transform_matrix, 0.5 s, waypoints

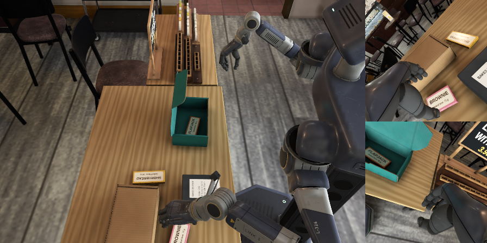R 396 -381 975, -27 9 -96, 95 16 -26, 24, tips 15 27 124, 21 66 125, 4 66 126, -13 67 122, -28 69 109. L 371 375 922, 0 1 -100, -99 -11 0, 78, tips 15 0 125, 21 -93 126, 4 -93 125, -13 -94 121, -27 -91 108. Base. Camera 240 713 1843, 22 -61 -76, -94 -35 0
right matrix: -0.131 0.953 -0.274 0.396 0.982 0.162 0.094 -0.381 0.134 -0.257 -0.957 0.975; gripper: 0.024; thumb: 0.015 0.027 0.124; index: 0.021 0.066 0.125; middle: 0.004 0.066 0.126; ring: -0.013 0.067 0.122; little: -0.028 0.069 0.109
left matrix: 0.112 -0.994 0.001 0.371 -0.994 -0.112 0.006 0.375 -0.005 -0.002 -1.000 0.922; gripper: 0.078; thumb: 0.015 0.000 0.125; index: 0.021 -0.093 0.126; middle: 0.004 -0.093 0.125; ring: -0.013 -0.094 0.121; little: -0.027 -0.091 0.108
base: 0.000 0.000 0.000

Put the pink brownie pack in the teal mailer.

right matrix: -0.131 0.953 -0.274 0.396 0.982 0.162 0.095 -0.381 0.135 -0.257 -0.957 0.975; middle: 0.004 0.066 0.125; little: -0.027 0.069 0.109
left matrix: 0.113 -0.994 0.003 0.365 -0.994 -0.113 0.002 0.384 -0.002 -0.003 -1.000 0.922; little: -0.028 -0.095 0.107
